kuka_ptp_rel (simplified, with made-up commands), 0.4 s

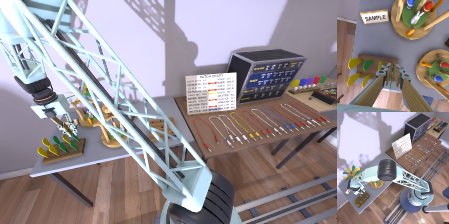R joints -7 41 97 -2 44 42, 825 89 116, -2 -3 -100, -55 -84 3, 16. Torso joints 42. Base. Camera 33 143 721, 48 -60 -64, -78 -62 0

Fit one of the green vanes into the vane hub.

PTP_REL {A1 -0.17, A2 0.60, A3 0.18, A4 -0.63, A5 -0.79, A6 0.71}
GRIP(0.0)
